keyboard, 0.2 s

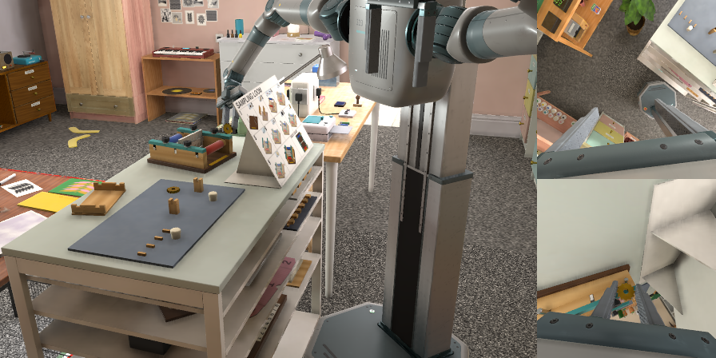R -160 605 1996, -3 61 -79, 75 -51 -42, 40. L 227 202 992, 0 100 0, -44 0 90, 128. Base. Camera 698, -1 38 92, 100 2 0

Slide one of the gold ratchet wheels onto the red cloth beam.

R> d5 f9 s3 x10
